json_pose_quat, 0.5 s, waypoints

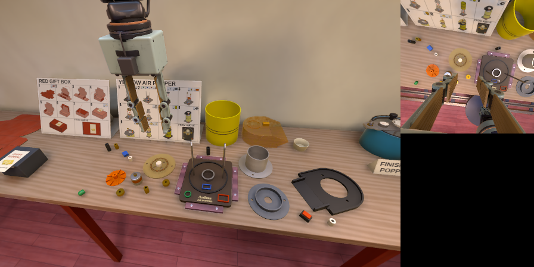R 618 317 237, 0 -2 -100, -1 -100 2, 56. Base. Camera 201 107 545, 77 13 -62, 14 -99 -3
{"arm": {"position": [0.618, 0.317, 0.237], "rotation": [0.008, 1.000, -0.003, -0.001], "gripper": 0.056}, "base": [0.000, 0.000, 0.000]}

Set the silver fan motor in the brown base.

{"arm": {"position": [0.572, 0.411, 0.096], "rotation": [0.000, 1.000, -0.002, 0.000]}}
